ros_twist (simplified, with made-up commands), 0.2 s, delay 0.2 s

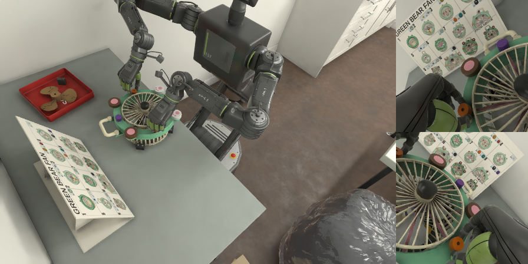R 441 -176 132, -2 -1 -100, 99 15 -2, 12, tips 15 25 125, 16 61 126, 6 43 74, -10 40 66, -21 39 60. L 496 46 133, 0 0 -100, -100 -1 0, 8, tips 15 -32 125, 15 -67 125, 6 -44 74, -10 -40 66, -21 -39 59. Base. Camera 921 536 962, -51 -35 -79, -68 72 12

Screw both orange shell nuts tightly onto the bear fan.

right_twist: {linear: {x: 0.004, y: -0.004, z: 0.003}, angular: {x: -0.03, y: -0.03, z: -1.65}}
right_gripper: {position: 0.000}
right_thumb: {thumb_x: 0.008, thumb_y: -0.001, thumb_z: 0.000}
right_index: {index_x: 0.000, index_y: 0.005, index_z: 0.002}
right_middle: {middle_x: 0.000, middle_y: 0.001, middle_z: -0.006}
right_ring: {ring_x: 0.000, ring_y: 0.001, ring_z: -0.006}
right_little: {little_x: 0.000, little_y: 0.000, little_z: 0.000}
left_twist: {linear: {x: 0.002, y: -0.002, z: 0.003}, angular: {x: -0.03, y: -0.04, z: -1.64}}
left_gripper: {position: 0.000}
left_thumb: {thumb_x: -0.002, thumb_y: 0.002, thumb_z: 0.005}
left_index: {index_x: 0.000, index_y: 0.000, index_z: 0.000}
left_middle: {middle_x: 0.000, middle_y: -0.003, middle_z: -0.006}
left_ring: {ring_x: 0.000, ring_y: 0.000, ring_z: -0.007}
left_little: {little_x: 0.005, little_y: 0.000, little_z: -0.007}
cmd_vel: {linear: {x: 0.000, y: 0.000}, angular: {z: 0.00}}
